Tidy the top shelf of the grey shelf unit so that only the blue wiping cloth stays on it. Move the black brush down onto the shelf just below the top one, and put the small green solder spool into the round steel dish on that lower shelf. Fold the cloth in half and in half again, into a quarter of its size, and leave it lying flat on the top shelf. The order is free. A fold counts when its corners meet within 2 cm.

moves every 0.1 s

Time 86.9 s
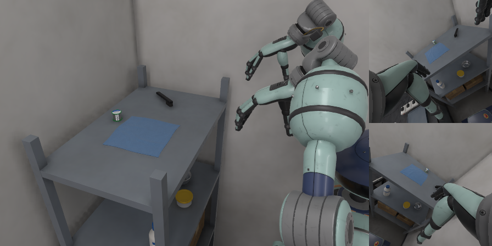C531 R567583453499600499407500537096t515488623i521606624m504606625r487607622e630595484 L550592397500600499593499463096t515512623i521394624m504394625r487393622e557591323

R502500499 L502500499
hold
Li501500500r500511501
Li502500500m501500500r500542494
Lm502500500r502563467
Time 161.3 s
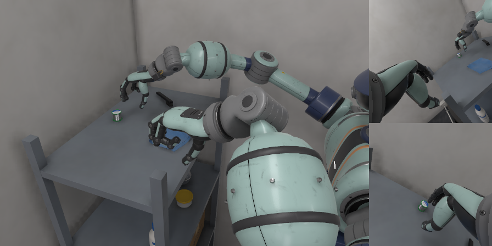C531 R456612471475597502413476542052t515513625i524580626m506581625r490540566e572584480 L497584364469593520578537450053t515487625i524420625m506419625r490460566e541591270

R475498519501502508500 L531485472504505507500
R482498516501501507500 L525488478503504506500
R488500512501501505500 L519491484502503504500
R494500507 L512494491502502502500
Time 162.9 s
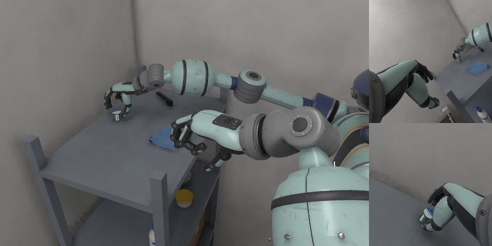C531 R440625476466594504416468544052t515513625i524580626m506581625r490540566e561597468 L506580355463589527572546447053t515487625i524420625m506419625r490460566e550598261

R509515499e493512489
R509508498
hold
R507500497
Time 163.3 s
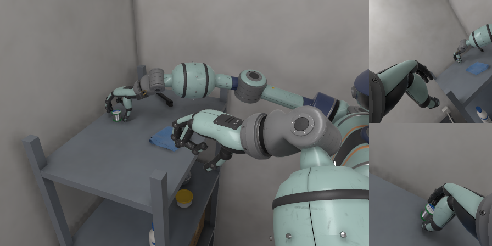C531 R441628476466594504416468544052t515513625i524580626m506581625r490540566e562597469 L506580355462589527571546447053t515487625i524420625m506419625r490460566e550598261

Rt500503500i500498500m500498500
Rt500506500i500495500m500495500
Ri500495500m500495500
Rt500505500i500495500m500495500
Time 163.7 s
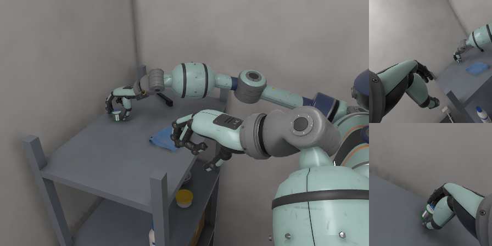C531 R440628476466594504416468544042t515519625i524576626m506576625r490540566e562597469 L506580355463589527572546447053t515487625i524420625m506419625r490460566e550598261

Rt500504500i500494500m500495500
Rt500504500i500494500m500495500
Rt500504500i500494500m500495500
Rt500504500i500494500m500495500
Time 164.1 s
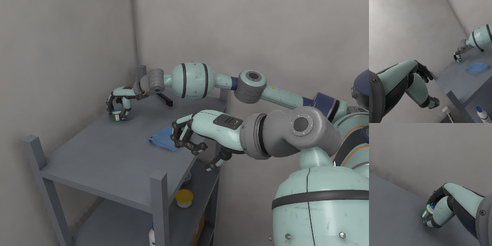C531 R440628476466594504416468544031t515523625i524569626m506570625r490540566e562597469 L506580355463589527572546447053t515487625i524420625m506419625r490460566e550598261

Rt500505500i500494500m500495500
Rt500500499i500499500m500495500
Rm500495500
Rt500506499i499495499m500499499
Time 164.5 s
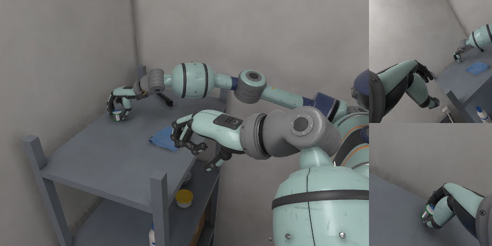C531 R440628476466594504416468544029t515522624i524567626m506565626r490540566e562597469 L506580355463589527572546447053t515487625i524420625m506419625r490460566e550598261

Rt501514498i499492498m500497498r500500498
Rt501517497i499492498m500496498r500500497
Rm500495498
R508498498m500494498r500500497
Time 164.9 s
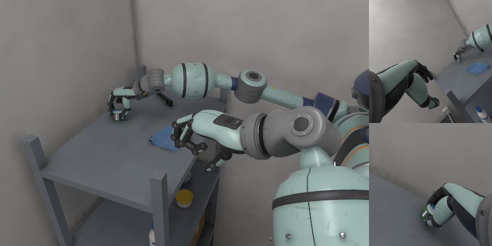C531 R440628476466594504416468544024t515526624i524565625m506566625r490540563e562597469 L506580355462589527572546447053t515487625i524420625m506419625r490460566e550598261

R510490497r500500497
R513481495i499493498
R520476491501500500500t501515496r500501497
R528476487501500498500t501517495i499492498m499493497
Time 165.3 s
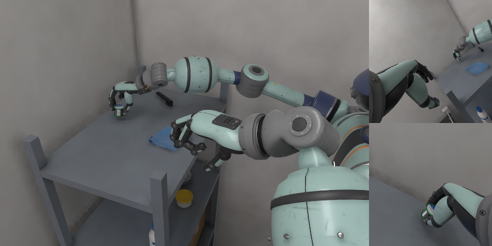C531 R444621474467594504416468544024t515526624i524564625m506566625r490541559e564593472 L506580355463589527572546447053t515487625i524420625m506419625r490460566e550598261

R536481483501499496500t502518495m499492497r500501497
R541489481500498495500r500501498
R543494479500498495500r500501498e513489514
R545494477501498494500e512488510 Le496496503
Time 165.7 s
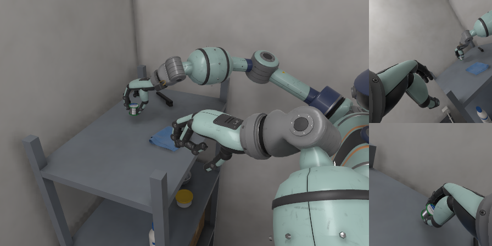C531 R460617466472596505413473542023t515526624i524564625m505565625r490542556e573584482 L506580355463589527572546447053t515487625i524420625m506419625r490460566e550598261

R546493475501498493500e511489507
R547492473501498493500e509490505
R548493474501498493500e509490504
R549493475500498493500e508490503
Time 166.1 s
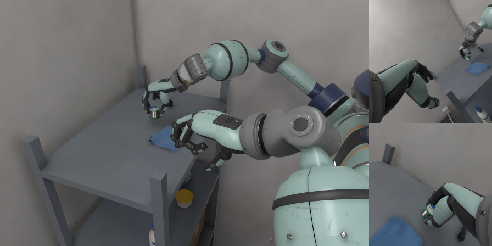C531 R480615456481598506410480539023t515526624i524564625m505565625r490542556e582577488 L506580355463589527572546447053t515487625i524420625m506419625r490460566e550597261

R549493475500498492500e508491502
R548492475500498492500e506492500
R547493475501498493500e506492499
R547494475501498493500e505492498
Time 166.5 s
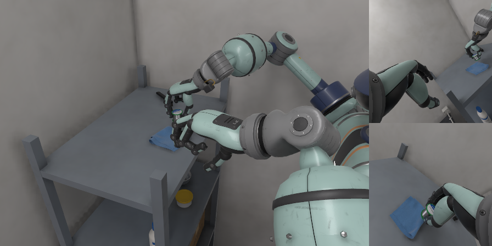C531 R499612446490599506407488536023t515526624i524564625m505565625r490542556e589571490 L506580355463589527572546447053t515487625i524420625m506419625r490460566e550597261

R547494475501498493500e504493497
R546493475500498493500e503493496
R546494474500498492500e502492494
R546492474501498492500
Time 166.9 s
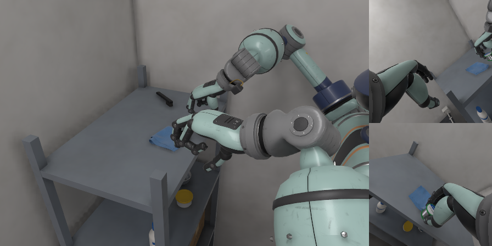C531 R519610436499600507406497533023t515527624i524564625m505565625r490542556e594565490 L506580355463589527572546447053t515487625i524420625m506419625r490460566e550597261

R543493474501498493500
R538494476500499494500
R531495481500499495500
R523496487500499496500
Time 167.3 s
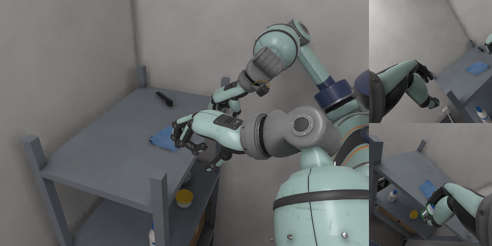C531 R533608427506599508405503532023t515527624i524564625m505565625r490542556e597561487 L506580355463589527572546447053t515487625i524420625m506419625r490460566e550597261

R514497492
hold
hold
Rt500517495r500501500
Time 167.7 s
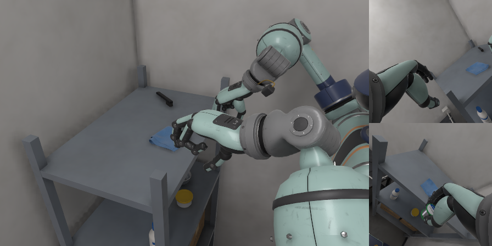C531 R535607426507599508405504532023t515527624i524564625m505565625r490542556e597560486 L506580355463589527572546447053t515487625i524420625m506419625r490460566e550597261

R502500499 L502500499
R502504499e495508499 L502504499e494503505
R502510499e495514499 L502510499e494509505
R502515499e494523500 L502516499e493516505
